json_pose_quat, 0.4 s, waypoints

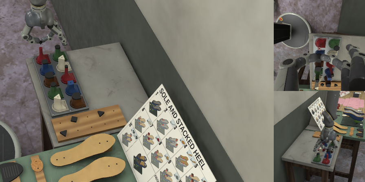R 431 89 135, 0 0 -100, 98 18 0, 6, tips 0 -16 158, 30 94 176, 0 14 160, -30 94 176. Base. Camera 401 -1342 1437, 22 64 -74, 97 -20 12
{"arm": {"position": [0.431, 0.089, 0.135], "rotation": [0.003, 0.639, 0.769, 0.000], "gripper": 0.006, "thumb": [0.000, -0.016, 0.158], "index": [0.030, 0.094, 0.176], "middle": [0.000, 0.014, 0.160], "ring": [-0.030, 0.094, 0.176]}, "base": [0.000, 0.000, 0.000]}

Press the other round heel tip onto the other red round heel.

{"arm": {"position": [0.430, 0.091, 0.134], "rotation": [0.001, 0.639, 0.769, 0.001], "gripper": 0.000, "thumb": [0.000, -0.011, 0.155], "index": [0.030, 0.095, 0.176], "middle": [0.000, 0.006, 0.156], "ring": [-0.030, 0.095, 0.176]}}
